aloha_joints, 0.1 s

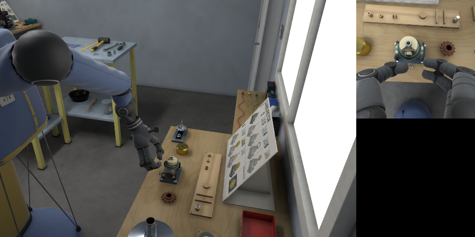R joints 116 19 -123 120 -65 -18 -78, 754 -47 71, 49 -5 -87, -10 -100 0, 31, tips 0 -28 158, 15 26 160, -15 26 160. Torso joints 603. Base. Camera 943 -959 810, -11 86 -50, 99 14 2
[2.030, 0.335, -2.139, 2.091, -1.128, -0.323, -1.354, 0.20, 0.000, -0.028, 0.158, 0.015, 0.026, 0.160, -0.015, 0.026, 0.160, 0.603, 0.000, 0.000, 0.000]

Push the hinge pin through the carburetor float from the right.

[2.040, 0.291, -2.130, 2.087, -1.195, -0.263, -1.230, 0.42, 0.000, -0.048, 0.173, 0.015, 0.048, 0.177, -0.015, 0.048, 0.177, 0.603, 0.000, 0.000, 0.000]
